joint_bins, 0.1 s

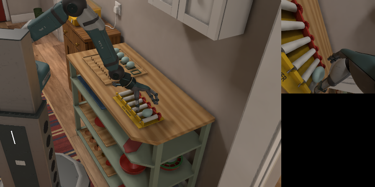R joints 87 45 112 -26 -44, 75 -593 82, -40 -34 -85, 59 -80 4, 92, tips 15 -6 125, 22 101 126, 4 100 126. Torso joints 633. Base. Camera -1063 -580 976, 81 1 -59, 6 -100 6

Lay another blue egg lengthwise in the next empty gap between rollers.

120 123 130 134 139 255 128 128 128 128 130 127 128 128 128 128 128 128 128
